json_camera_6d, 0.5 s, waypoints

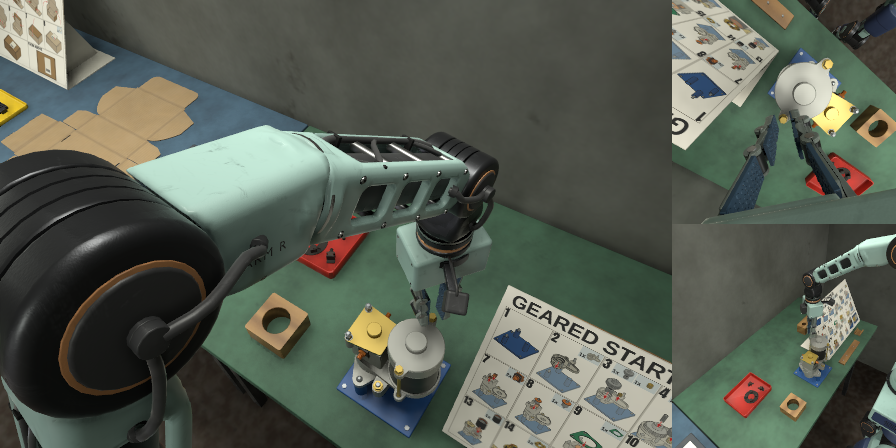R 140 122 697, 9 61 79, -95 28 -11, 20. Base. Camera 1719, -10 -61 -79
{"arm": {"position": [0.140, 0.122, 0.697], "rotation": [0.292, 0.739, -0.607, -0.952, 0.285, -0.111], "gripper": 0.020}, "base": [0.000, 0.000, 0.000]}

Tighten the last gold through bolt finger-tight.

{"arm": {"position": [0.111, 0.143, 0.660], "rotation": [0.888, 0.310, -0.340, -0.451, 0.729, -0.514], "gripper": 0.020}, "base": [0.000, 0.000, 0.000]}
